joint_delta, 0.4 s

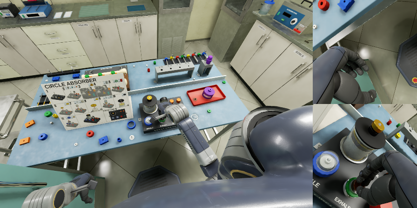R joints -36 -10 25 113 -2 -67 11, 411 -163 98, 0 0 -100, 100 4 0, 5, tips 15 35 124, 24 53 125, 7 56 126, -10 41 60, -22 40 54. L joints -26 -51 26 133 19 -76 7, 157 252 93, -47 0 -88, -88 0 47, 40, tips 15 -19 124, 21 -74 125, 4 -74 126, -12 -75 122, -27 -77 109. Torso joints 739. Base. Head -18 56. Camera 99 -22 738, 53 -17 -83, -31 -95 0

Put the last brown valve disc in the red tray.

R555554583506591445330495t500504499i499498500m500497499r500500500l500500500 L500501500500500499500501t500501500i500501500m500500500r500500500l500500500 B500500500
